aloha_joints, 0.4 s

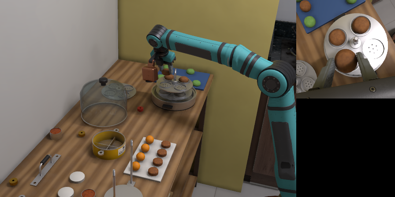R joints 33 13 78 -24 88 -92, 632 -474 177, -21 -36 -91, -87 50 0, 45. Camera 659 1252 1019, 3 -86 -50, -100 -5 3
[0.569, 0.231, 1.357, -0.426, 1.535, -1.603, 0.41]

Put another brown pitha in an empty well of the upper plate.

[0.559, 0.224, 1.469, -0.423, 1.442, -1.551, 0.40]
